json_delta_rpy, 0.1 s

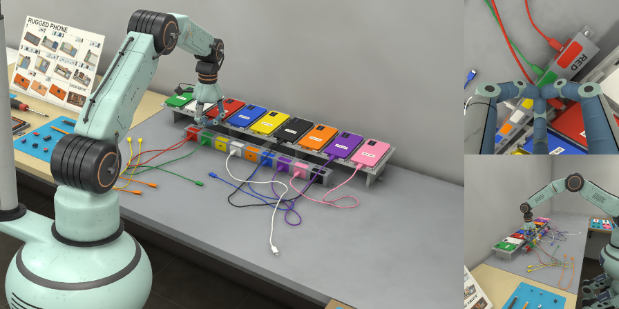R 568 54 81, -10 0 -99, 99 2 -10, 2, tips 0 -11 131, 8 3 132, -7 1 132. Base. Camera -874 -842 1019, 74 41 -53, 48 -87 0

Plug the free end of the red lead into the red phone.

{"arm": {"position": {"x": 1.0, "y": -0.1, "z": -0.1}, "grip": 0.00}}
